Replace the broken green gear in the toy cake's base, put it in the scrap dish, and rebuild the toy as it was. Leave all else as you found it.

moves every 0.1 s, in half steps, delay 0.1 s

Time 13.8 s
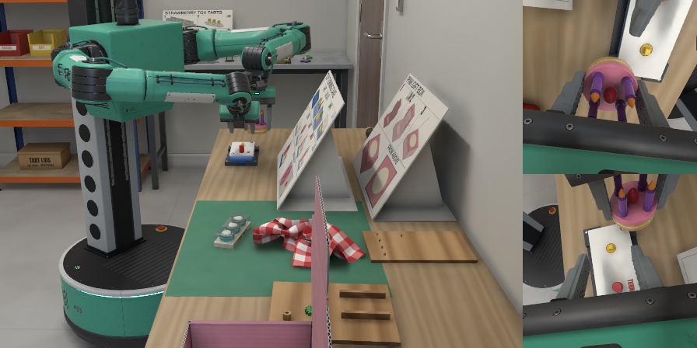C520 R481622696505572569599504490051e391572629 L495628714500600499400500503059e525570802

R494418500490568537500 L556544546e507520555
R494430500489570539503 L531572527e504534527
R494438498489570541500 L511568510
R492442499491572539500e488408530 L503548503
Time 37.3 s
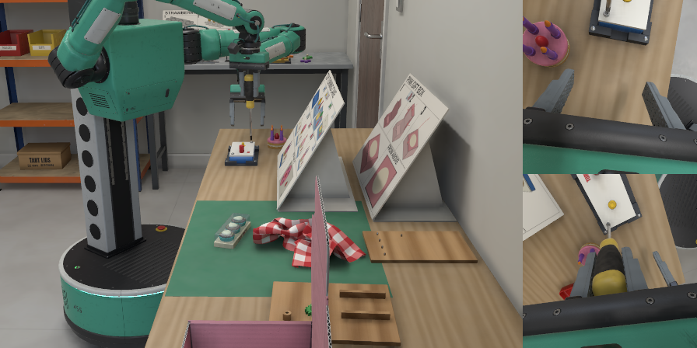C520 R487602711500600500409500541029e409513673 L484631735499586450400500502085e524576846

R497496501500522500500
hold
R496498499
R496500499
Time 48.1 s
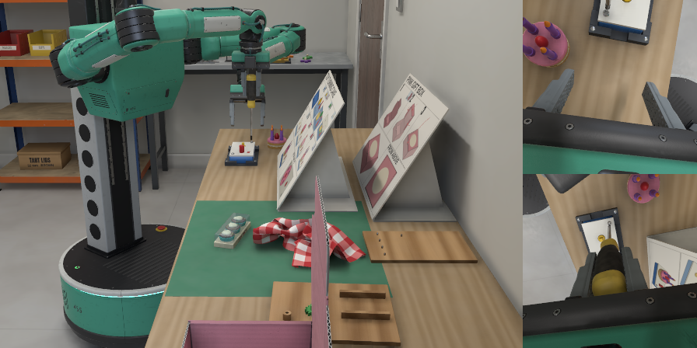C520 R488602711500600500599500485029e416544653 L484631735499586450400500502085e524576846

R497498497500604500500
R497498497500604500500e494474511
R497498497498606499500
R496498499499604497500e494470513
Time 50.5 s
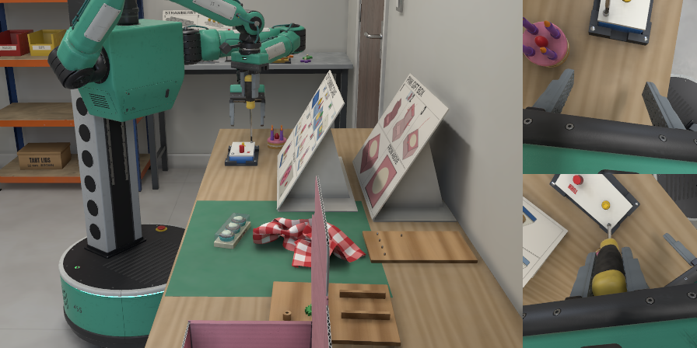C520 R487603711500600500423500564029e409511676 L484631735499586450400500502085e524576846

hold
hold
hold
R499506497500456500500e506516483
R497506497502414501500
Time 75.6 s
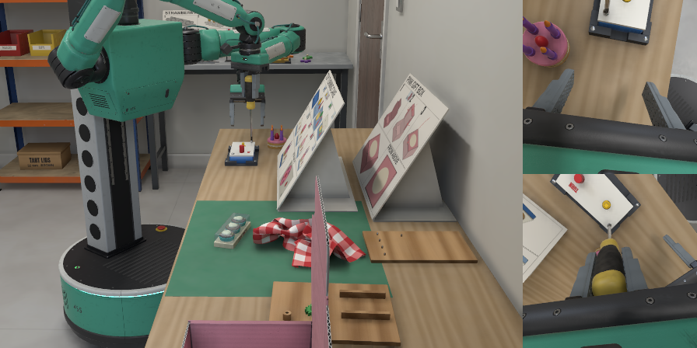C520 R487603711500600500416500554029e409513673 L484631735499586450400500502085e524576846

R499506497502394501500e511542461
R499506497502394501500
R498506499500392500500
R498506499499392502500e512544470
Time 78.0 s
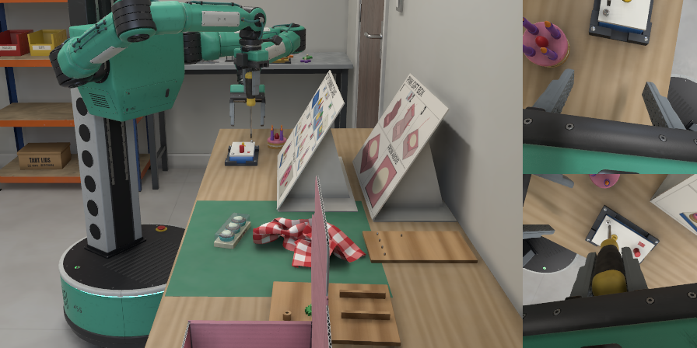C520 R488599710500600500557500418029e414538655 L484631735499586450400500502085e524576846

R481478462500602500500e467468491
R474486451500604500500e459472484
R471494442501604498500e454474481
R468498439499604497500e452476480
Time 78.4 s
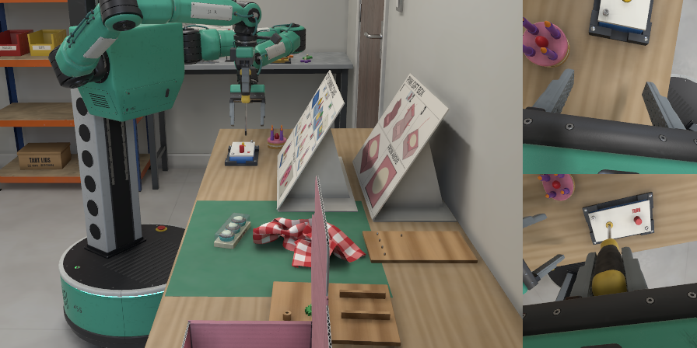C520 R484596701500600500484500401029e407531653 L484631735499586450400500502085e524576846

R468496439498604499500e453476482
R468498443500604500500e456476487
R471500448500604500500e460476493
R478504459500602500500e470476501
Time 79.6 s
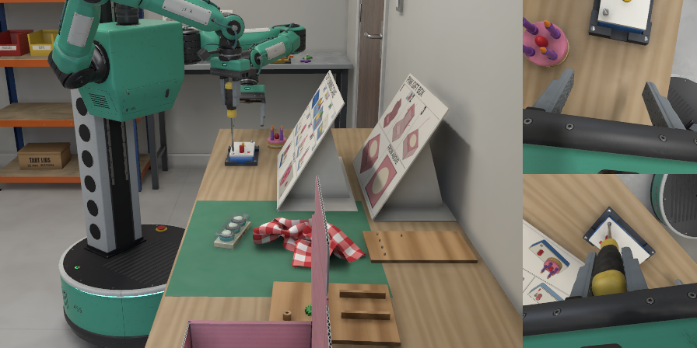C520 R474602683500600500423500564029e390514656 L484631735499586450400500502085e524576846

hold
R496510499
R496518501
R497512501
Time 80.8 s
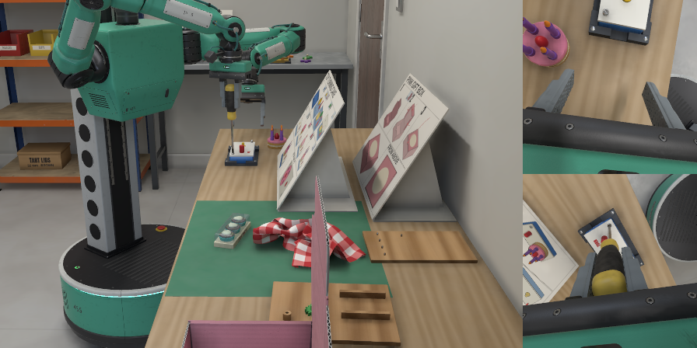C520 R474604682500600499404500528029e391518653 L484631735499586450400500502085e524576846

R499504497502394501500e504542468
R499504497502392501500
R501504498502392501500e506540475
R500504500502392501500
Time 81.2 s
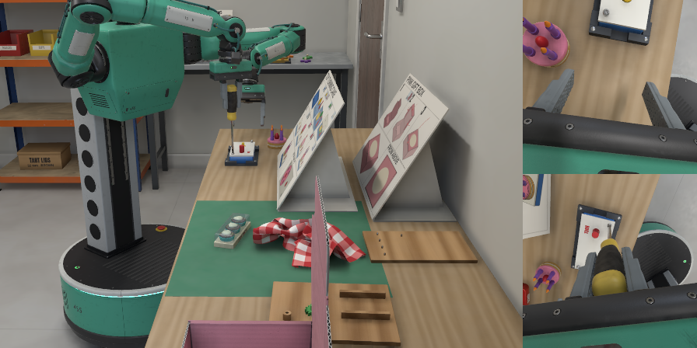C520 R474604682500600500412500453029e391526646 L484631735499586450400500502085e524576846

R500504500500392500500e508536482
R499504502500392500500
R499504502500392500500e509534486
R499504502500394500500
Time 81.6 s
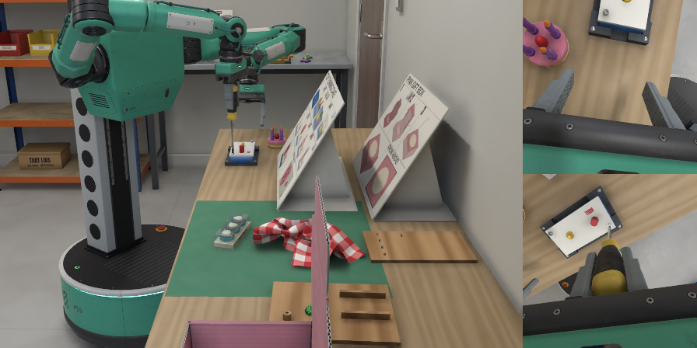C520 R475604682500600500472500404029e392533642 L484631735499586450400500502085e524576846

R499504502500394500500e508532488
R497504501502394501500
R497504501500394500500e508528490
R497504501500394500500
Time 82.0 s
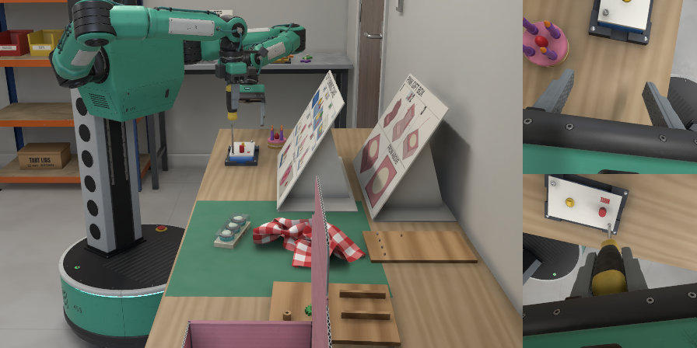C520 R475604682500600500547500412029e393539640 L484631735499586450400500502085e524576846

R497504501500392500500e509528492
R497504501500392500500
R496504501500394500500e507526492
R496504501500394500500
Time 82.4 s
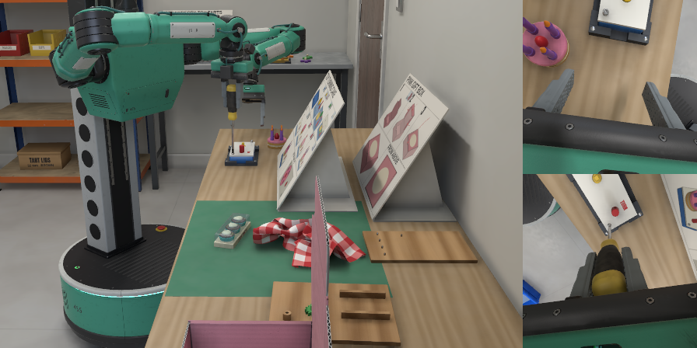C520 R475604683500600500596500472029e394544638 L484631735499586450400500502085e524576846

R496504501500394500500e504524493
R496504501500392500500
R496504499500392500500e503526492
R494502498500402500500
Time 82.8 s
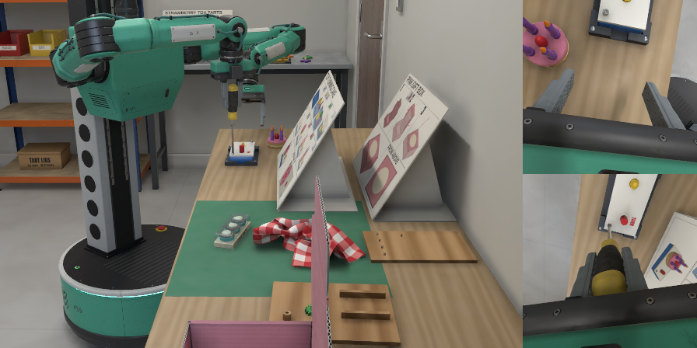C520 R474604683499600500588500547029e395549636 L484631735499586450400500502085e524576846

R496494499501440498500
R498486499501490498500
R500486500498544499500e500482506
R499492502498584499500e499474508
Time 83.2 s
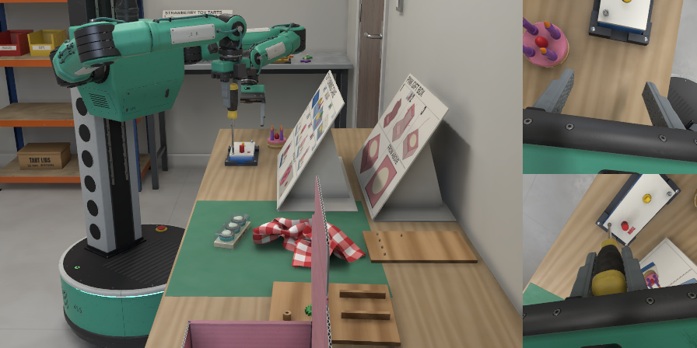C520 R474602683500600500571500571029e395551635 L484631735499586450400500502085e524576846

R500496500498602499500e499476508
R500498500501604498500
R500498500501604498500e498484506
R499498497500604500500
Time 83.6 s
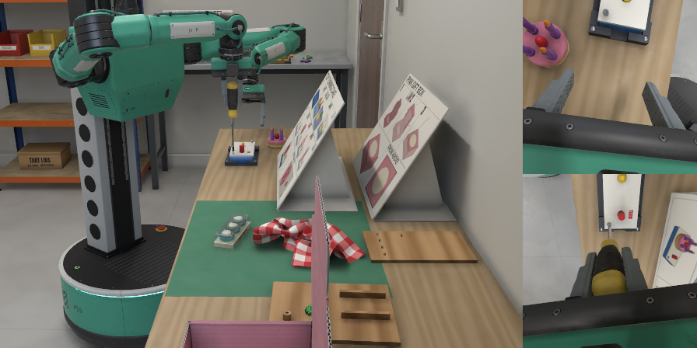C520 R475602683500600500600500504029e394546637 L484631735499586450400500502085e524576846

R499496497500604500500e499476510
R499498497500602500500
R499496497500604500500e499476510
R499498497500604500500
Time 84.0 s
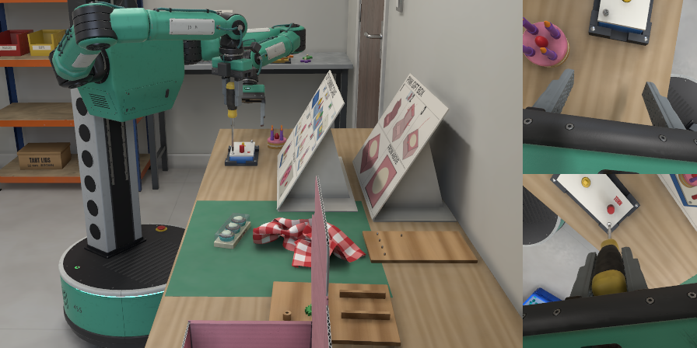C520 R475602683500600500574500433029e393541639 L484631735499586450400500502085e524576846

R499498497498604499500e500474513
R496498499498606499500
R496496499501604498500e496474511
R494498498501604498500
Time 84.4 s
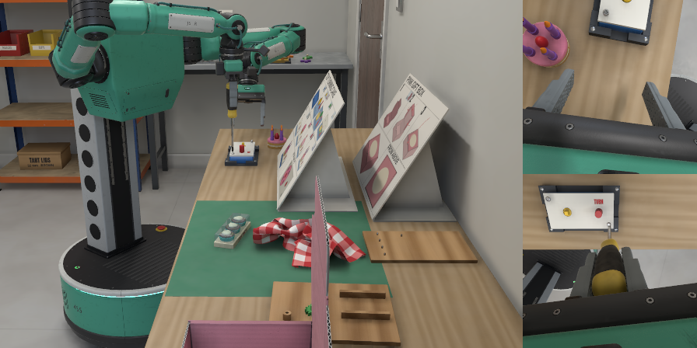C520 R475602682500600500506500400029e393535641 L484631735499586450400500502085e524576846

R494498498500606500500e497472516
R494498498500604500500
R496496499498604499500e498470518
R496498501500604500500
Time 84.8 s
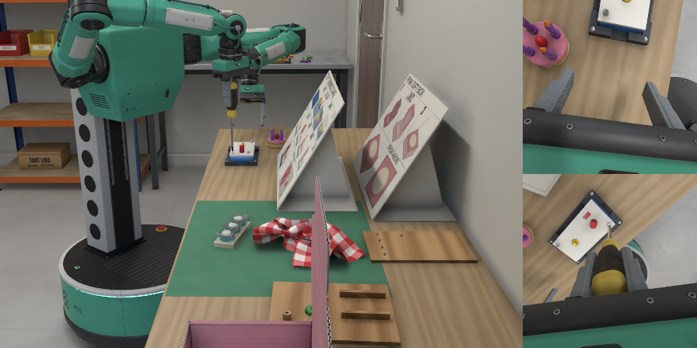C520 R474602682500600500434500425029e391529644 L484631735499586450400500502085e524576846

R496498501501604498500e499468523
R496498501499604497500
R495498503498604499500
R495498503500604500500e503468528
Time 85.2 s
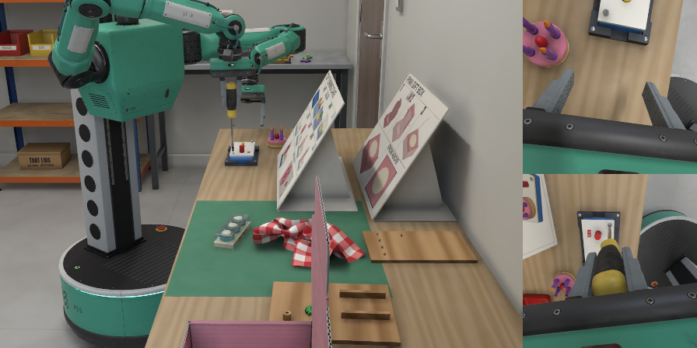C520 R474602682500600500400500493029e390522649 L484631735499586450400500502085e524576846

R496498501500604500500
R495496503500598500500e504466533
R497498501501562498500
R497498501499522497500
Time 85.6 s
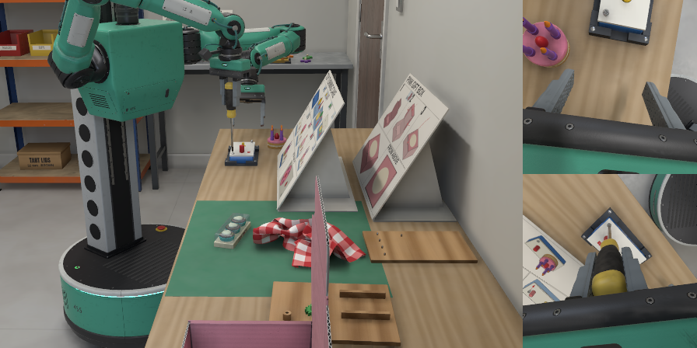C520 R474602682500600500421500561029e391515655 L484631735499586450400500502085e524576846

hold
R498496499500500500500
hold
R497500501
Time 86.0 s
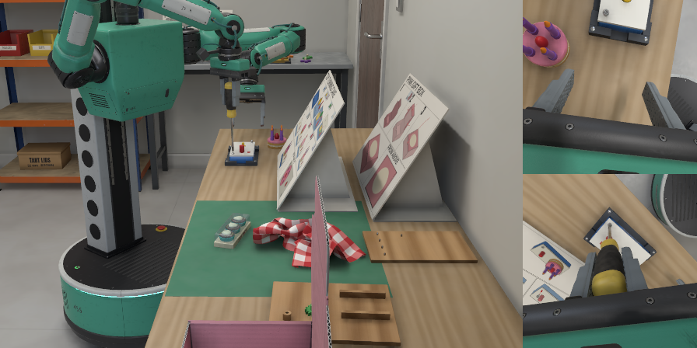C520 R474602682500600500423500564029e390513656 L484631735499586450400500502085e524576846

R497508501
R497516501
R498512499
hold
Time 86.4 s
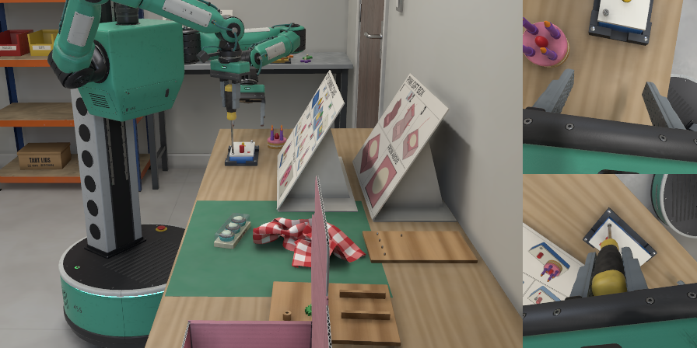C520 R474604682500600500423500564029e391514656 L484631735499586450400500502085e524576846

hold
R498504499500456500500
R499504497500414500500e504536470
R499504497502396501500
R499504497502394501500e502542467
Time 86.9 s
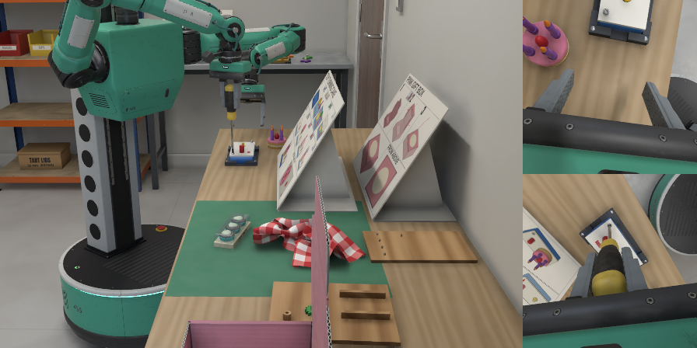C520 R474604682500600499407500538029e391517653 L484631735499586450400500502085e524576846

R499504497502392501500
R498504499502392501500e505540472
R498504499502394501500
R498504499502394501500e508538477
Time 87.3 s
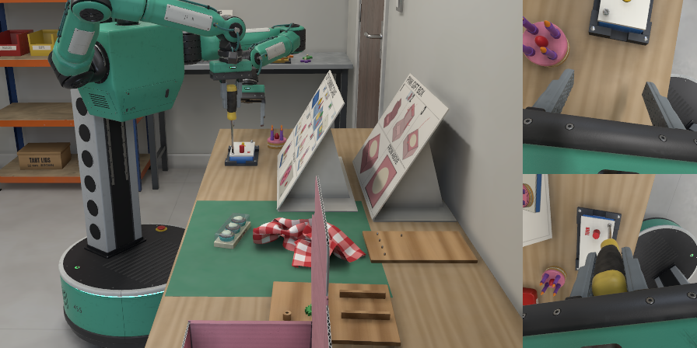C520 R474604682500600500408500461029e391525647 L484631735499586450400500502085e524576846

R500504500502394501500
R499504502499394502500e510536482
R497504501500392500500
R498504499502392501500e507534485
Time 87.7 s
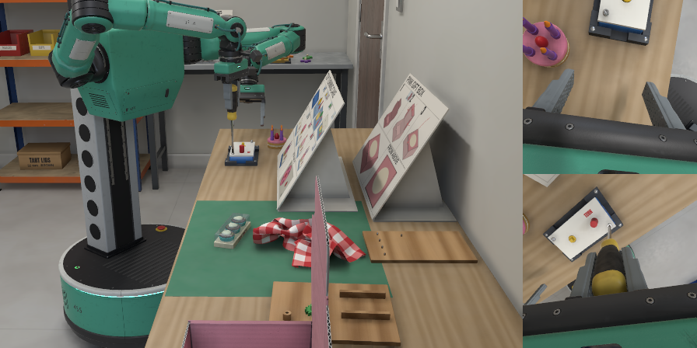C520 R475604682500600500471500404029e392534642 L484631735499586450400500502085e524576846

R498504499501392503500
R497504501499394502500e509530490
R497504501500394500500
R496504501500392500500e508528490
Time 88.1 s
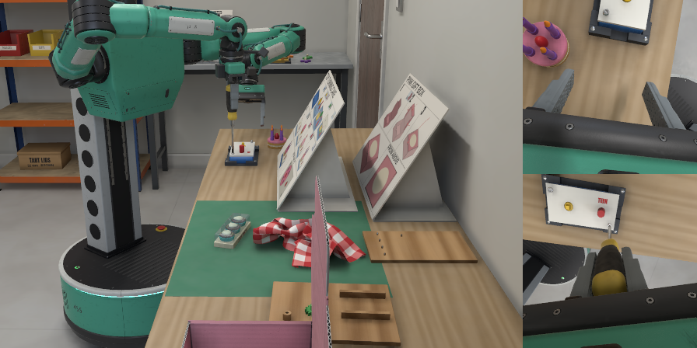C520 R475604682500600500538500408029e393538640 L484631735499586450400500502085e524576846

R496504501500394500500
R496504501500394500500e507526492
R496504501500394500500
R496504501500392500500e506526494
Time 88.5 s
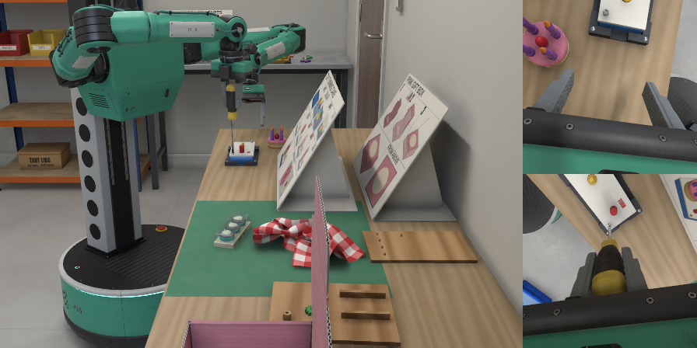C520 R475604683500600501592500461029e394543638 L484631735499586450400500502085e524576846

R496504501500392500500
R496504501500394500500e504524493
R496504499500392500500
R496502499500400500500e503524492
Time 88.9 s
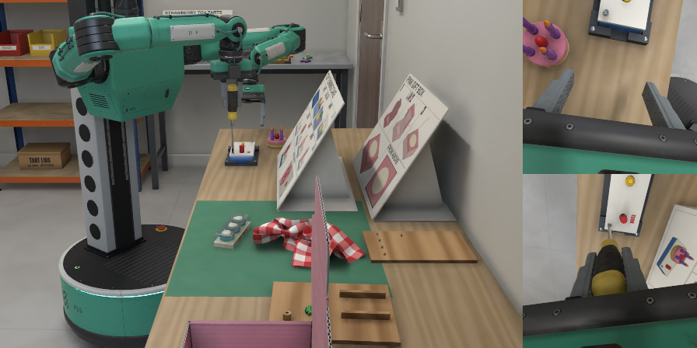C520 R474604683500600500592500538029e394548636 L484631735499586450400500502085e524576846

R496494499500440500500
R496486499501490498500
R498486499499544497500e499486504
R499492502498582499500e499478508
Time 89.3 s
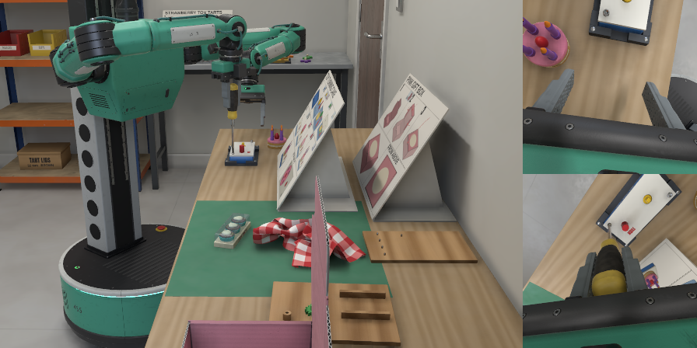C520 R474603683500600500568500573029e394550636 L484631735499586450400500502085e524576846

R500496500500600500500e501478509
R500498500500604500500
R499498497500606500500e499478508
R498498499500604500500
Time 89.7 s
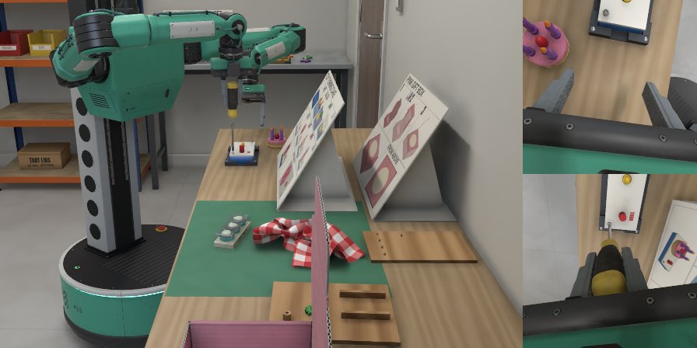C520 R475602683500600500600500504029e394544637 L484631735499586450400500502085e524576846

R498496499498604499500
R499498497498604499500e499478510
R499500497500606500500
R499496497501606498500e497476509
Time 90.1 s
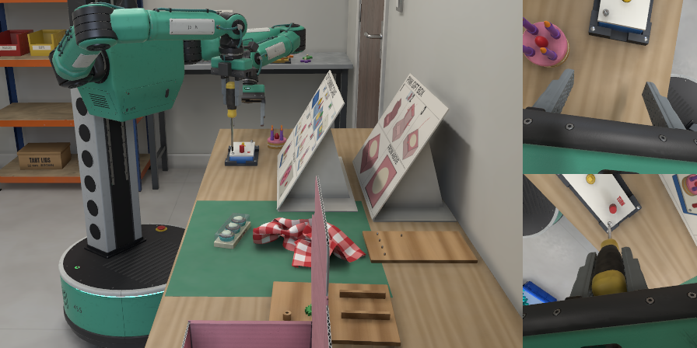C520 R475602683500600500581500441029e393541639 L484631735499586450400500502085e524576846

R498496499499604497500
R496498499500604500500e498474512
R496500499500604500500
R496498499500606500500e497472516
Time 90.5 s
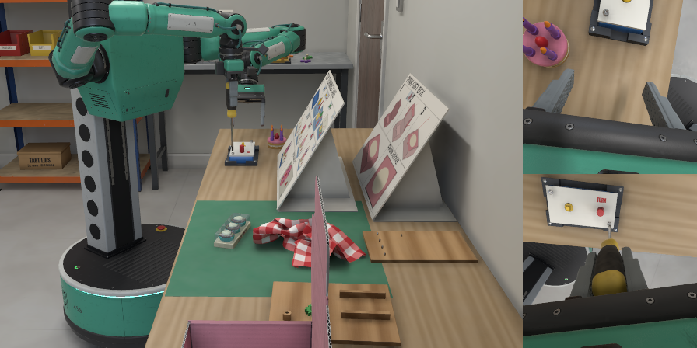C520 R475602682500600500516500401029e392535641 L484631735499586450400500502085e524576846

R496496499500604500500
R494496498500604500500e497472516
R496498499499604497500
R496498501498604499500e499468521
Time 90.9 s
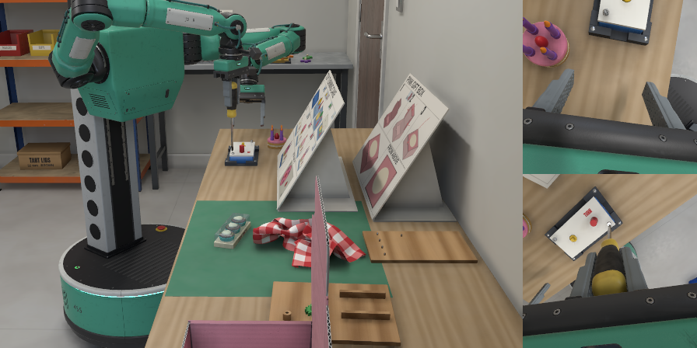C520 R474602682500600501441500419029e391529644 L484631735499586450400500502085e524576846

R496498501500604500500
R496496501501606498500e500466525
R496498501499604497500
R495498503498604499500e502466532
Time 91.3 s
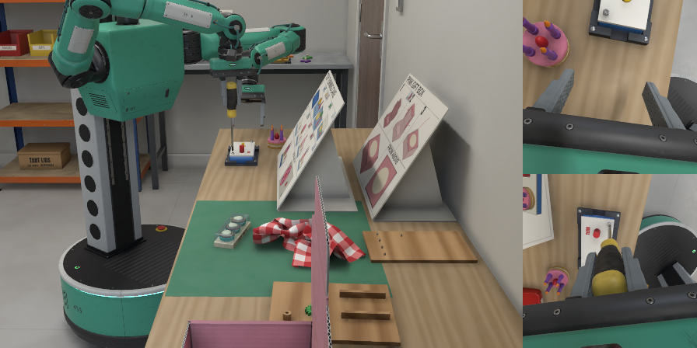C520 R474602682500600500401500484029e390521649 L484631735499586450400500502085e524576846

R495498503500604500500
R497498501500598500500e504468533
R498498499500560500500
R497498501500522500500
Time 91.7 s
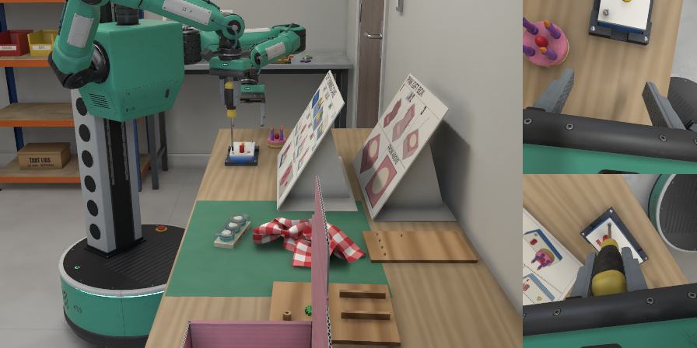C520 R474602682500600500417500556029e390514656 L484631735499586450400500502085e524576846

hold
hold
R498506499
R498516499
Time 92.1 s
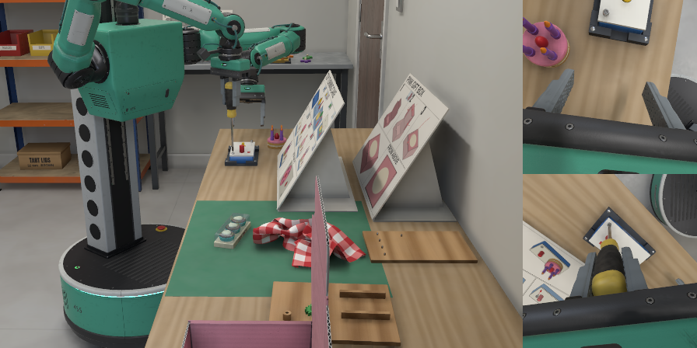C520 R474602682500600500423500564029e391513657 L484631735499586450400500502085e524576846

hold
hold
R498504499500458500500
R498504499500414500500e502534469
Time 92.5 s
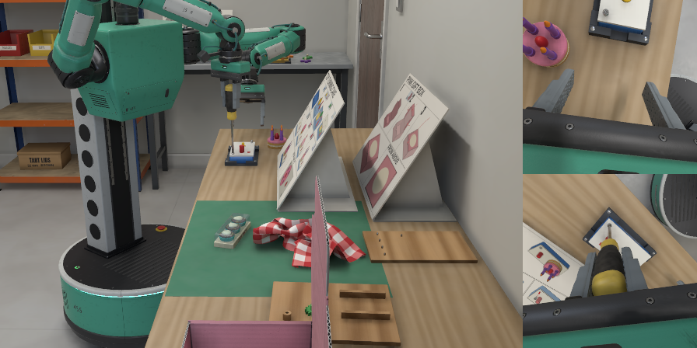C520 R474604682500600500423500564029e391514657 L484631735499586450400500502085e524576846

R499504497502396501500
R499504497502394501500e501540465
R499504497502394501500
R498504499500394500500e503540472
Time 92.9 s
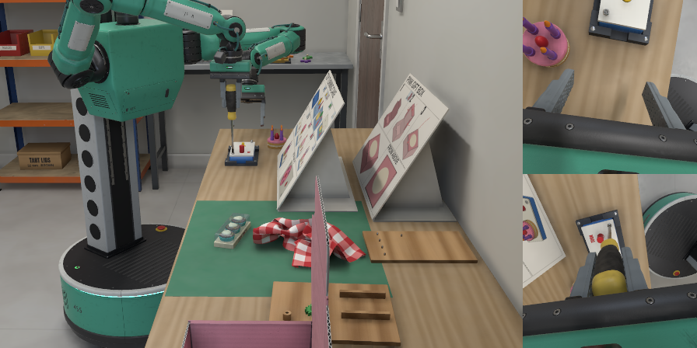C520 R474604682500600500400500500029e391521650 L484631735499586450400500502085e524576846

R498504499502392501500e504538476
R498504499502392501500
R498504499502392501500e508538477
R498504499500392500500
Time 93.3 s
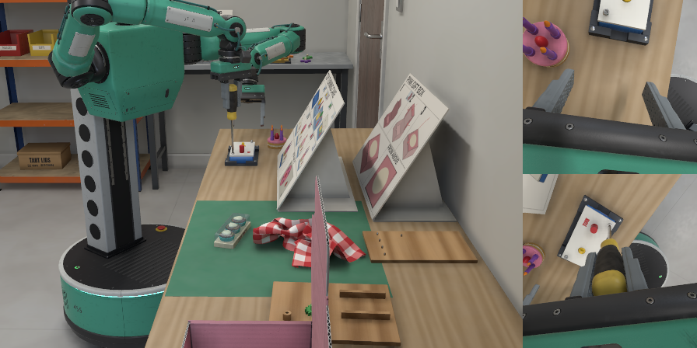C520 R474604682500600500429500429029e391528645 L484631735499586450400500502085e524576846

R497504501500394500500e509534484
R500504500499394502500
R500504500499394502500e510532489
R498504499500392500500
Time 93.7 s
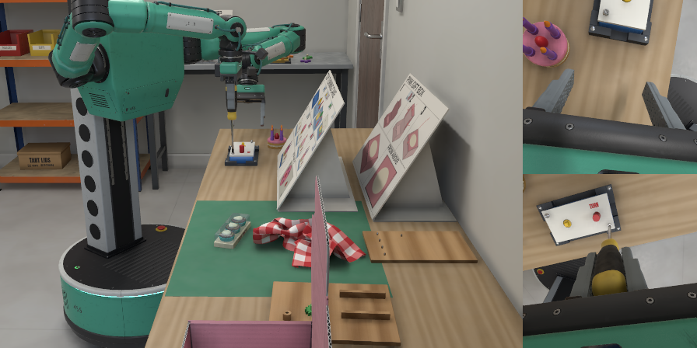C520 R475604682500600500500500400029e392534641 L484631735499586450400500502085e524576846

R497504501500394500500e506532487
R497504501500394500500
R497504501500392500500e507526492
R496504501500392500500
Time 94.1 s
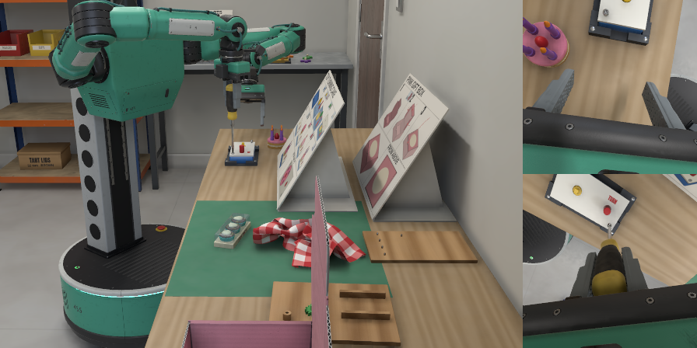C520 R475604683500600500571500429029e393541639 L484631735499586450400500502085e524576846

R496504501500394500500e507528492
R496504501500394500500
R496504499500394500500e506524494
R496504499500392500500
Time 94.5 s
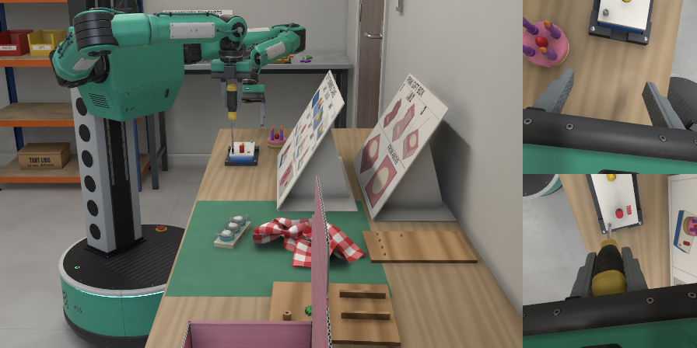C520 R475604683500600500600500500029e394546637 L484631735499586450400500502085e524576846

R496504499500394500500e504526493
R496502499500402500500
R496494499499440497500
R498486499499490497500e499492502
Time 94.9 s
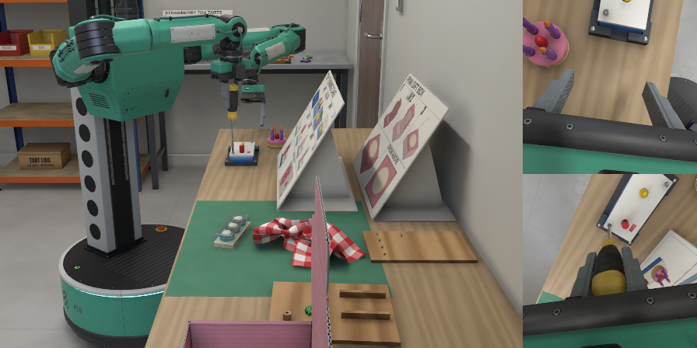C520 R474604683499600500572500569029e395550636 L484631735499586450400500502085e524576846

R498486499498544499500e500480506
R499492502498582499500e501478509
R500496500500600500500e501480509
R500496500501604498500
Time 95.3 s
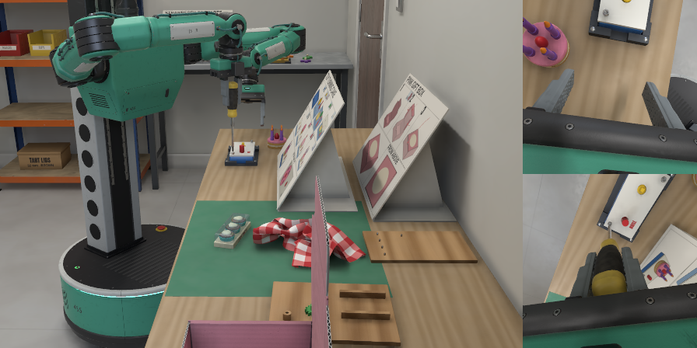C520 R474602683500600500586500550029e394547637 L484631735499586450400500502085e524576846

R499498497500604500500e498482506
R498498499500604500500
R498498499500604500500e499478510
R499498497498606499500
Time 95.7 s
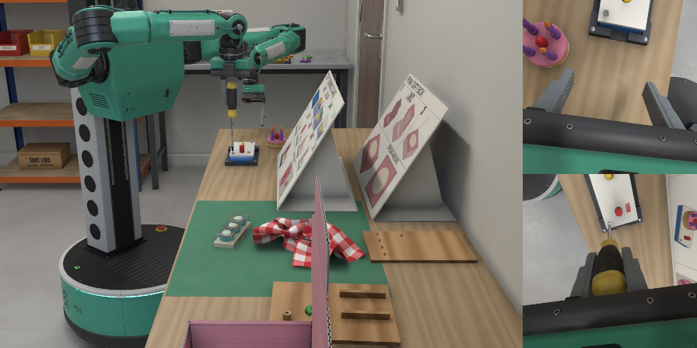C520 R475602683500600500597500476029e394543638 L484631735499586450400500502085e524576846

R499498497498606499500e499476510
R499498497500604500500
R496496499501606498500e496474511
R496498499501606498500
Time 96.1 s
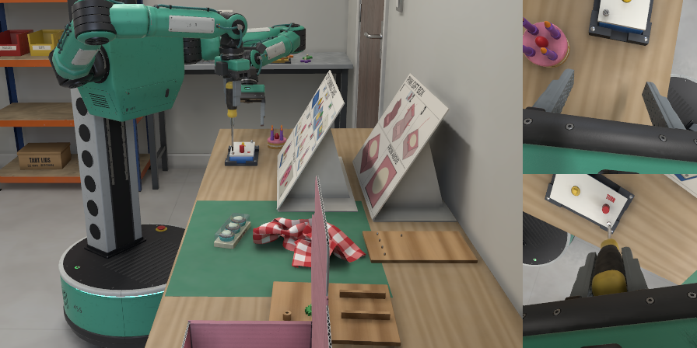C520 R475602682500600500552500415029e393538640 L484630735499586450400500502085e524576846

R496496499498604499500e498472514
R496498499500604500500
R496498499500604500500e499472516
R494500498500606500500
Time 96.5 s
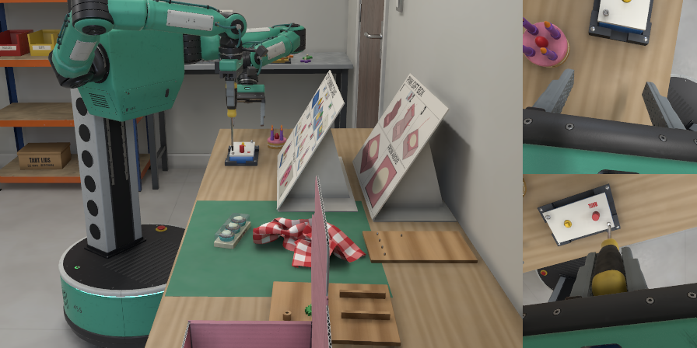C520 R475602682500600500477500403029e392532643 L484631735499586450400500502085e524576846

R496496501498606499500e498468520
R496496501499604497500
R496498501501604498500e500466525
R496500501500604500500
